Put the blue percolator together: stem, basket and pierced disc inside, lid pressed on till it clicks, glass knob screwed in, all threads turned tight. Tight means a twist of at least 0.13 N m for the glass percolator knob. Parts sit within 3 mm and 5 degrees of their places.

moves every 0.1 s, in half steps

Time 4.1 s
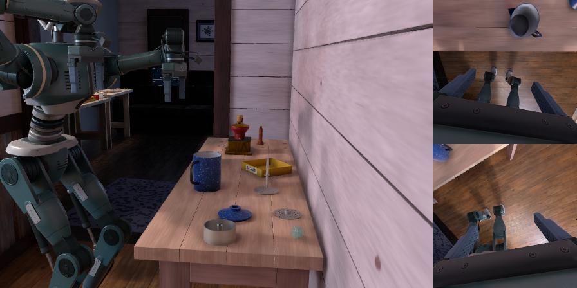C512 R405528567499600500467500406110e337466536 L465541628500600500468500405110e454500701

hold
B500499500
B502497501
B504494501
B506491502
B507488503
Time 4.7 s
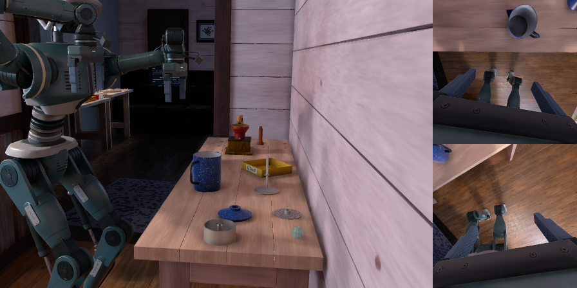C512 R406528565499600500467500405110e339466533 L466541626500600500469500405110e454500698

B508485503
B510482504
B512479504
B514477505
B515474506
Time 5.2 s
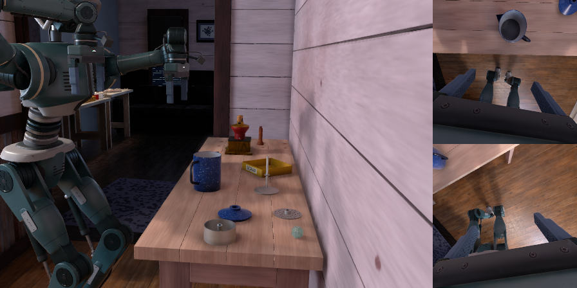C512 R409528554499600500469500405110e343466522 L468541616500600500470500405110e456500688

B516472506
B517470506
B518469507
B520467507
B520466507
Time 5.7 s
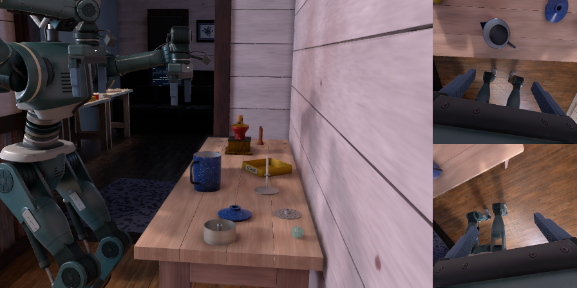C512 R416528537499600500471500404110e350466503 L473541600500600500473500404110e459500672

B521464508
B522463508
B523462508
B522462508
B522461509
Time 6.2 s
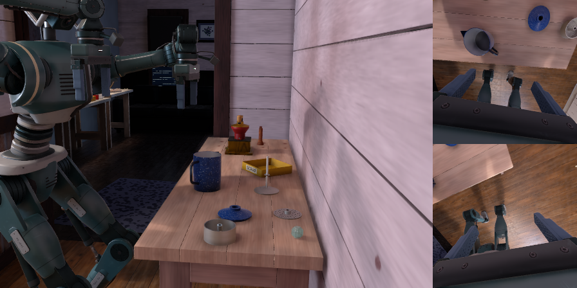C512 R425528516499600500474500403110e360466479 L480541581500600500476500403110e463500652

B523461508
B523461508
B522462508
B522463508
B522463508
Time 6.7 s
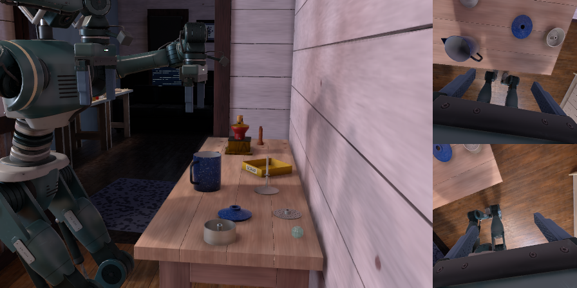C512 R434528494499600500477500403110e370466456 L487541561500600500479500402110e468500632

B521464508
B520466508
B519468507
B518469507
B517470506
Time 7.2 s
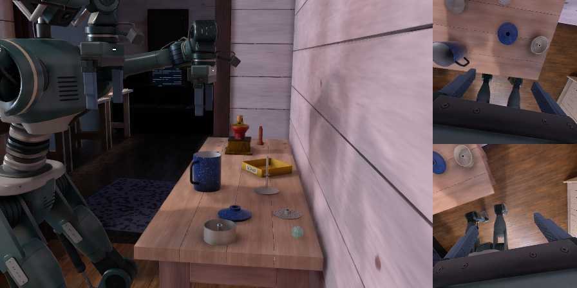C512 R443528475499600500480500402110e380466435 L494541544500600500482500402110e473500614

B516472506
B515475505
B513478505
B512480504
B510483504
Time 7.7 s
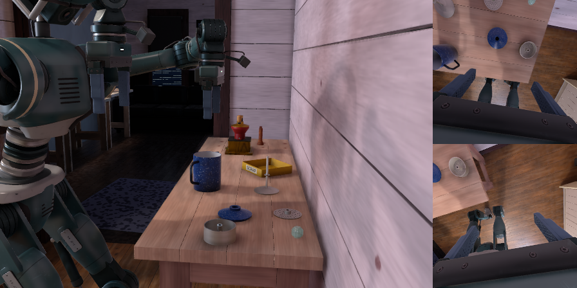C512 R450528462499600500482500402110e388466421 L500541531500600500484500401110e477500601

B508486503
B507488503
B505491502
B503494501
hold
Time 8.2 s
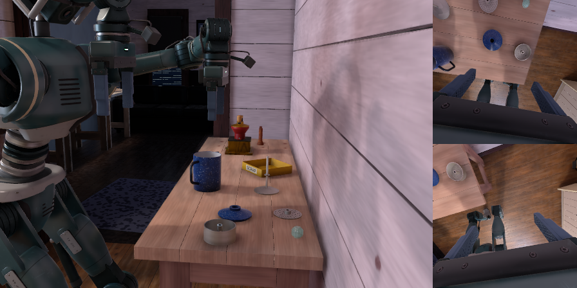C512 R453528456499600500483500401110e391466414 L502541526499600500484500401110e479500596

hold
B501500500
B501498501
B502497501
B502496501
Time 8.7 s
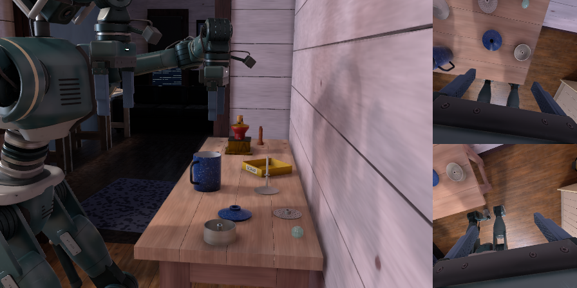C512 R453528456499600500483500401110e392466413 L502541525500600500485500401110e479500595

B502496501
B503495501
B504495501
B504494501
B503493501
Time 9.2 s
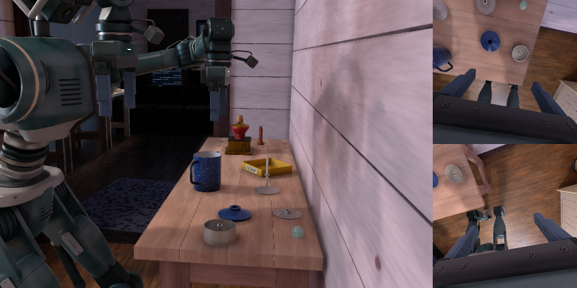C512 R455528453499600500483500401110e394466411 L504541523500600500485500401110e480500592

B504493501
B504493502
B505492502
B505491502
B505491502
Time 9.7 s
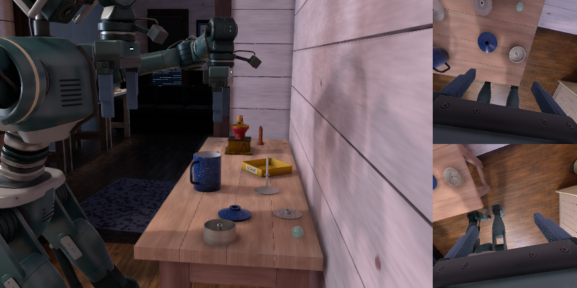C512 R457528449499600500484500401110e396466406 L505541519500600500486500401110e482500588

B505491502
B505491502
B505491502
B506491502
B506491502
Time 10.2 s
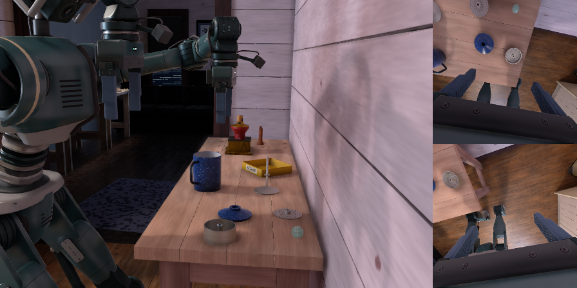C512 R460528444499600500485500401110e399466401 L507541515500600500486500401110e483500584

B505491502
B505491502
B505491502
B505492501
B504492501
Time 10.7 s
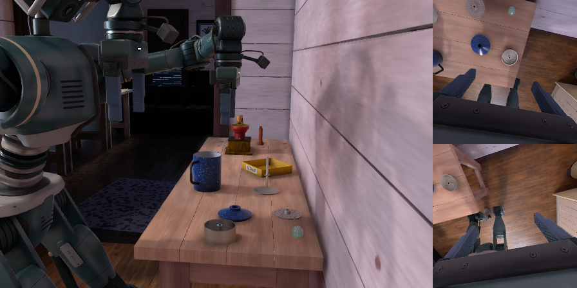C512 R462528439499600500486500401110e402466396 L510541510500600500487500401110e485500579

B504493502
B504493502
B504494501
B503494501
B503495501
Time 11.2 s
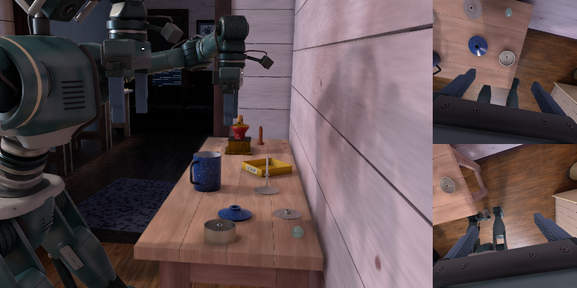C512 R464528436499600500486500401110e404466392 L511541507500600500488500401110e486500576

B502496501
B502497501
B502497501
hold
B501499500
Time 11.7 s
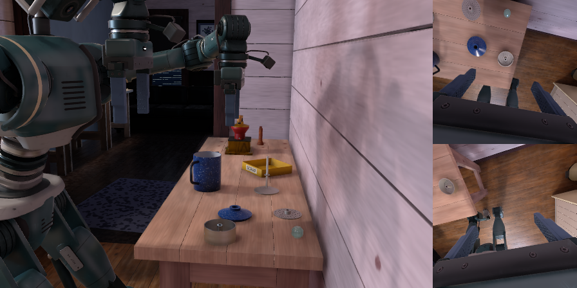C512 R465528434499600500486500401110e405466390 L512541505500600500488500401110e487500574

hold
hold
hold
hold
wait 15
B500500494
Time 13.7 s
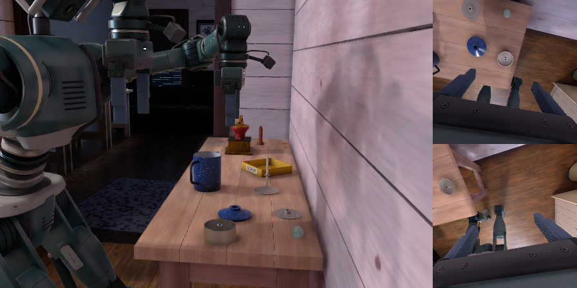C512 R465528434499600500486500401110e406466390 L512541505500600500488500401110e487500574

B500500480
B499500462
B499500449
B499500442
B499500443
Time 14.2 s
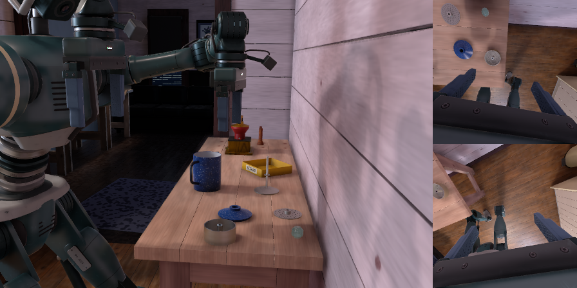C512 R452528423499600500470500405110e388466389 L510541485500600500471500404110e495500559

B499500452
B499500468
B499500487
hold
hold
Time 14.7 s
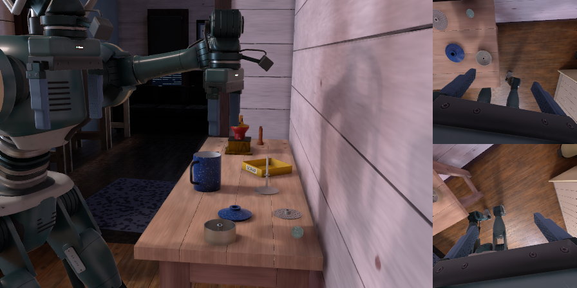C512 R444528418499600500462500407110e375466390 L507541476500600501464500407110e500500549

hold
hold
L505504515500498500460
L511512537500496500460
L519520562500492500460
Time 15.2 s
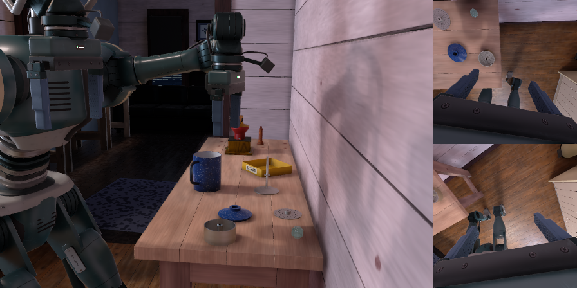C512 R444528418499600500462500407110e375466390 L509542481500600500466500406094e500501553

L527524581500490500460
L531528592500488500460
L531530596500486500460
L532530598500486500460
L530530598500486500463
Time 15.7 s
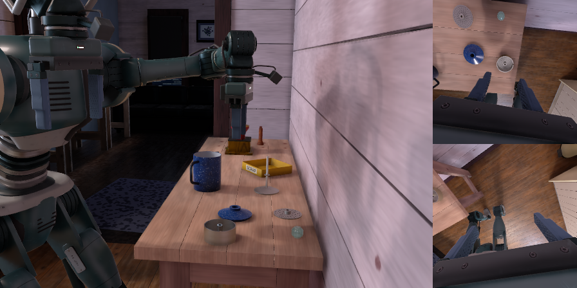C512 R444528418499600500462500407110e375466390 L517550507500600500478500402049e498507576

L532530600502484500500
L532530598502482500500
L531530596500482500500e465510575
L531530596500484500500
L530530598500484500500
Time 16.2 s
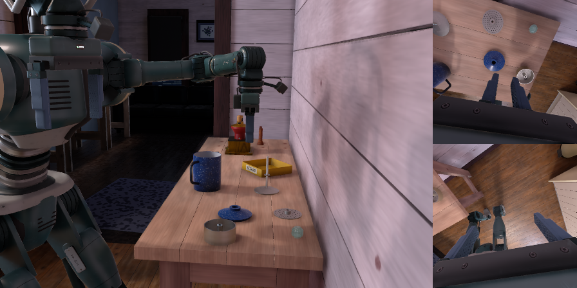C512 R444528418499600500462500407110e375465390 L525559534500600500494500400025e490511597

L532532600500482500500
L534530598500482500500
L531530596500482500500
L532530598502482500500
L532530600502484500500
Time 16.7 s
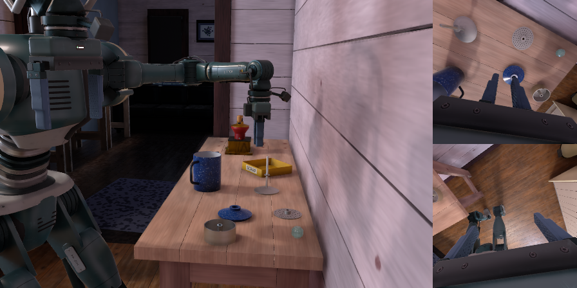C512 R444528418499600500462500407110e375465390 L534567562500600500511500401025e479514611

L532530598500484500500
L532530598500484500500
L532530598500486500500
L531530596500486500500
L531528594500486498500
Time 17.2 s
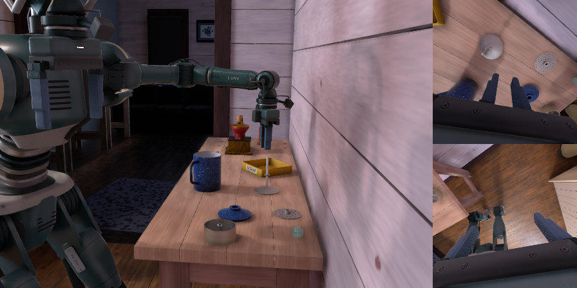C512 R444528418499600500462500407110e375465390 L542575589499600500525500403025e473516616

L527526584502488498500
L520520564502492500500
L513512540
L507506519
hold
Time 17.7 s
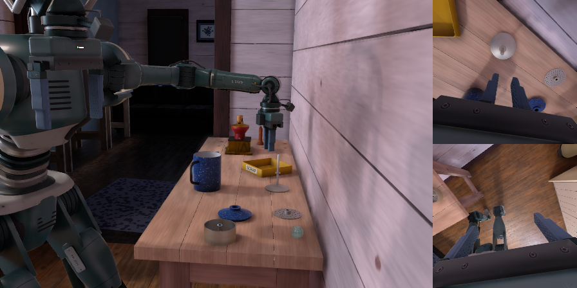C512 R444528418499600500462500407110e375465390 L546579602500600500529500404025e473517616

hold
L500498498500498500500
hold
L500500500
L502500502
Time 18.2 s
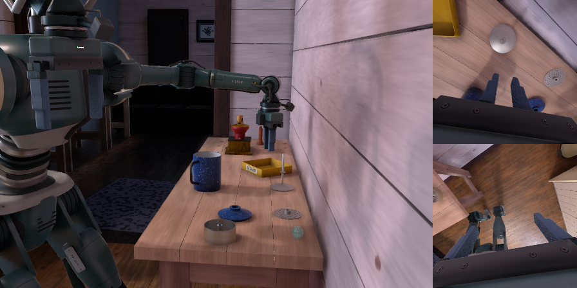C512 R444528418499600500462500407110e375465390 L546579601500600500530500405025e473517616

L514500510500492500500
L530500519500484500500
L546500532500470500500e537498467
L558500540500462500500e546496451
L549498534500468498500
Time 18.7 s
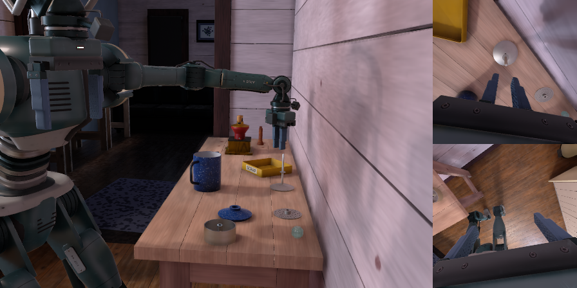C512 R444528418499600500462500407110e375466390 L557579609500600500552500414025e481517609

L534500522500480500500
L517502513502490500500
hold
L500500502
hold
L500502500
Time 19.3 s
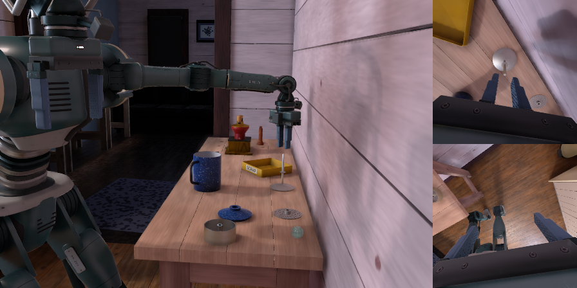C512 R444528418499600500462500407110e375466390 L560579611500600500557500418025e486518603

L500512500
L500522502
L500532500
L500538500
L502538500
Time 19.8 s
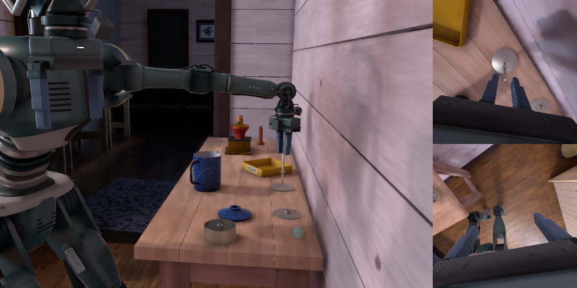C512 R444528418499600500462500407110e375466390 L560586611500600501557500418025e486521602

L502538500500498500500
L500532500
L500524500
L500512498
hold
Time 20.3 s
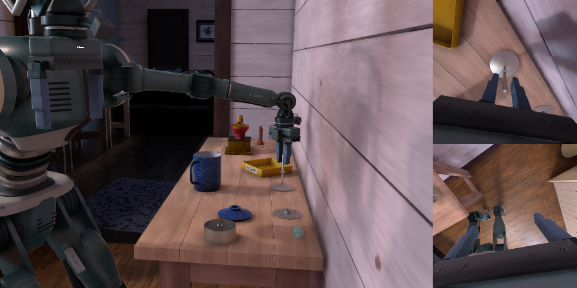C512 R444528418499600500462500407110e375466390 L560593611500600501558501418025e487524600

hold
L500500502500500500475
hold
hold
hold
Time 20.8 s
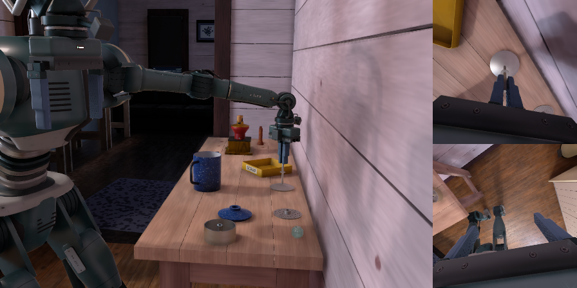C512 R444528418499600500462500407110e375466390 L560593612500600500558500418007e487524600

hold
hold
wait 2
L500484500
L498464498
L487440498
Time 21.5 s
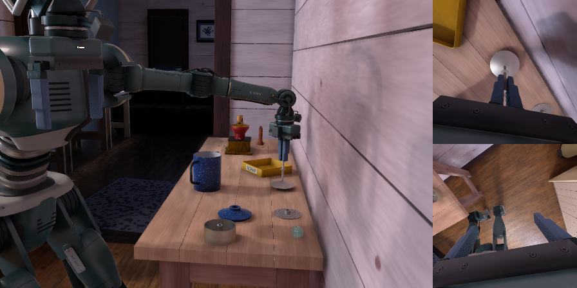C512 R444528418499600500462500407110e375466390 L560590611500600501558501418006e487522602

L476422500
L457416500
L439422499
L424430497
L414442497
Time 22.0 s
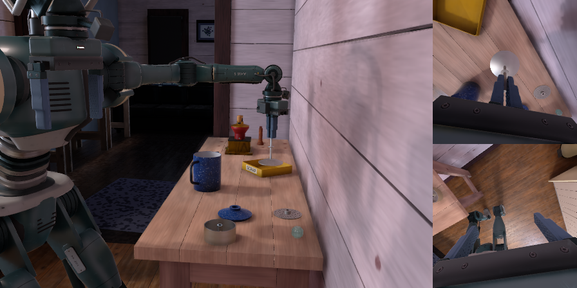C512 R444528418499600500462500407110e375466390 L547569611501600501558500418006e472515617

L408454496
L404462497
L400468496
L398474496
L398480496
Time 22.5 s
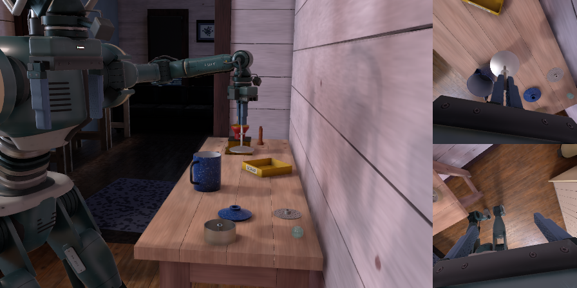C512 R444528418499600500462500407110e375466390 L520558610501600501558500418006e449515630

L400486496
L404494495
L412500496e423512510
L437506497e442512506
L461510497e462506503
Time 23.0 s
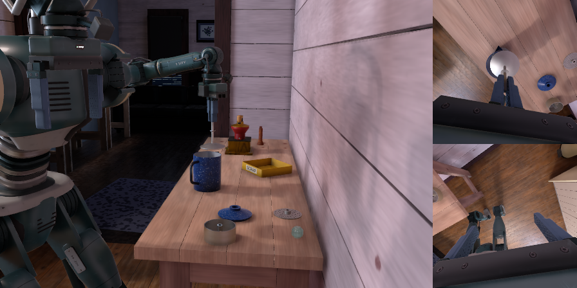C512 R444528418499600500462500407110e375466390 L497557608501600500558500419006e428517634

L482506499e482502501
Le498502498
L500500500
hold
L500504500
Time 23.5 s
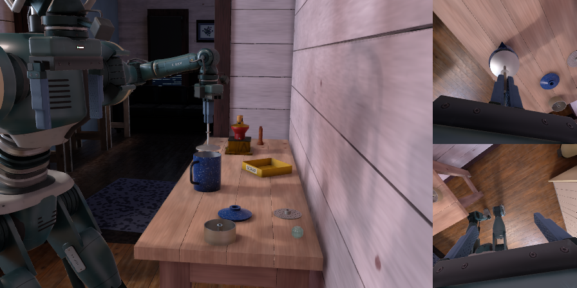C512 R444528418499600500462500407110e375465390 L494557608500600500558500418006e426518634

L498514500
L496530501
L496548501
L500564500
L500578500e496504499
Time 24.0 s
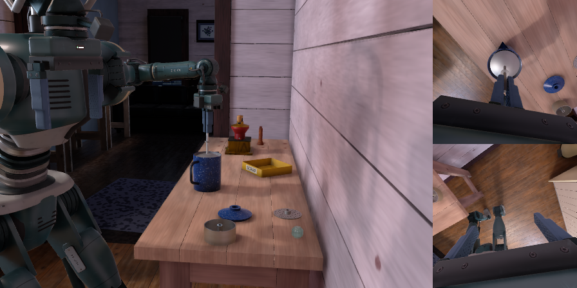C512 R444528418499600500462500407110e375465390 L494568608500600500558500418006e424517634

L500582502
L502580500
L500574500
L500558500
L500542500e506502501
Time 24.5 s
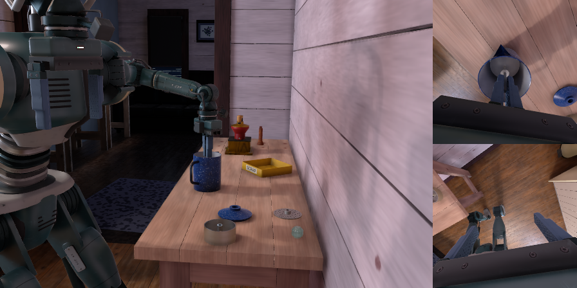C512 R444528418499600500462500407110e375465390 L494588608500600500558500418006e426516634

L500528500e506508499
L500518500
L502508500
hold
hold
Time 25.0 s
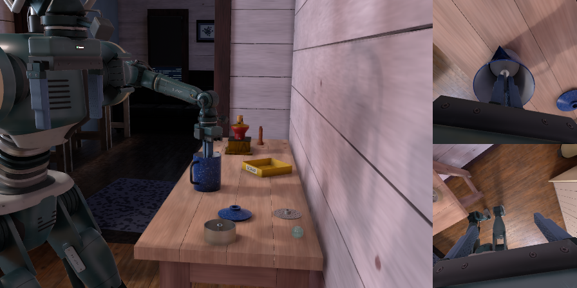C512 R444528418499600500462500407110e375465390 L494592608500600500558501418006e427517634

hold
L500500500500500500500
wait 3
L500500500500500500515
hold
hold
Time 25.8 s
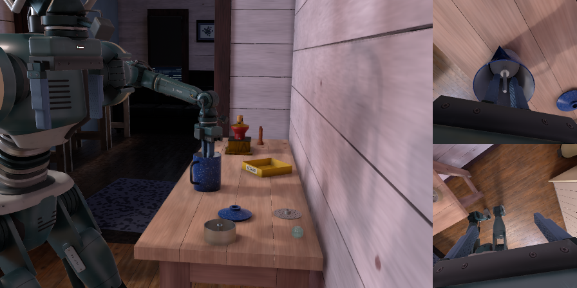C512 R444528418499600500462500407110e375465390 L494592608500600501558501418021e427517634

hold
L500494500
L498478500
L498462500500500500512
L500446498
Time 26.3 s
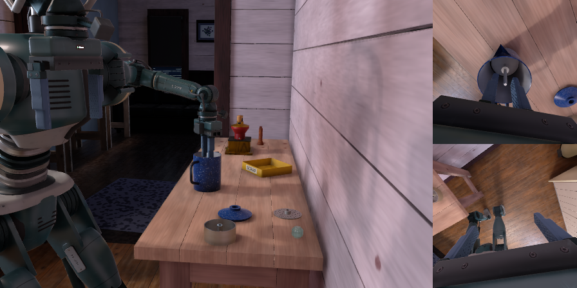C512 R444528418499600500462500407110e375465390 L494586608500600501558501418030e425517634

L501446486
L505464459
L508484430e535504500
L510500409
L510510397
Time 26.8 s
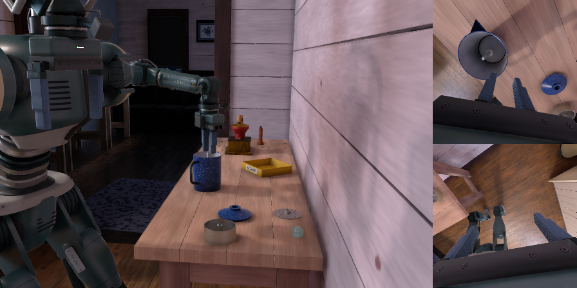C512 R444528418499600500462500407110e375466390 L496580591500600501558501418033e432517634

L511516392
L511518392
L511520392
L511524392
L512524396e601494449
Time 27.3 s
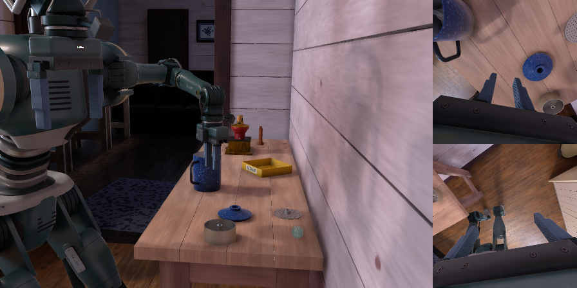C512 R444528418499600500462500407110e375465390 L499586562500600501558501418033e459515626

L512524396e601492439
L511524392e597496428
L512526394e589502419
L510526395498502500500
L511528392
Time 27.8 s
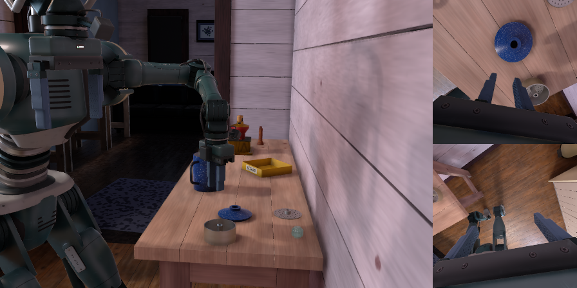C512 R444528418499600500462500407110e375465390 L502593533499600501557501418033e485515604

L512528396
L510528397
L509526403
L509522417
L507516440
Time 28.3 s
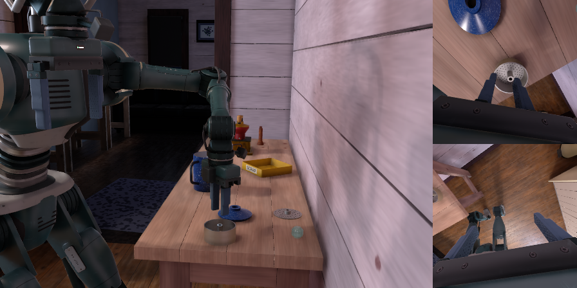C512 R444528418499600500462500407110e375465390 L505601507499600501557501418033e498521579

L503512463
L501504486
L502500498
hold
hold
L498514500
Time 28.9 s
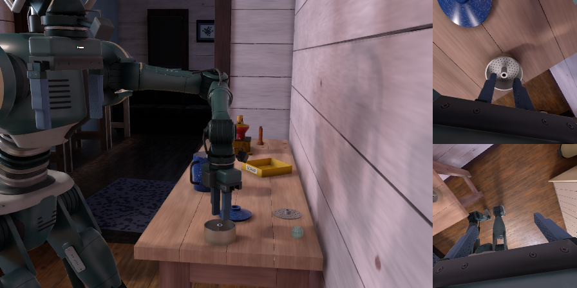C512 R444528418499600500462500407110e375465390 L505601504500600500557500418033e499522574

L498528500
L498536502
L500538500500498500500e501512492
L498536500
L500528500
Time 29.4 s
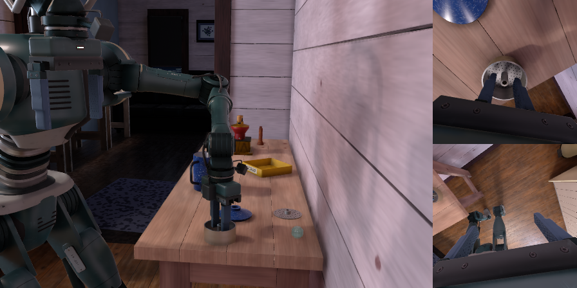C512 R444528418499600500462500407110e375465390 L505610504500600500558500418033e499526572

L500516502
hold
hold
L500500500500500500467
hold
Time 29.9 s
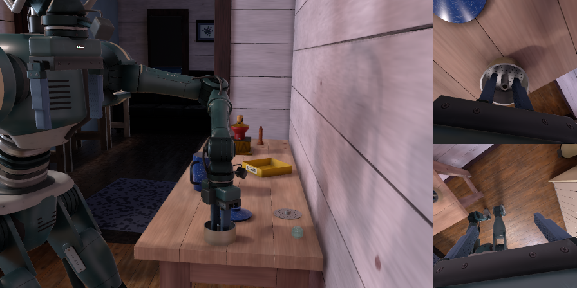C512 R444528418499600500462500407110e375465390 L505613504500600500558500418026e499527572

hold
hold
hold
hold
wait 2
L499484504
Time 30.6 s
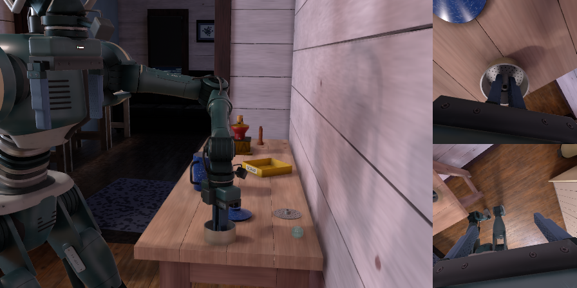C512 R444528418499600500462500407110e375465390 L505612504500600501558501418013e499527572

L499470514
L496460543
L492454570
L492452589
L489454597
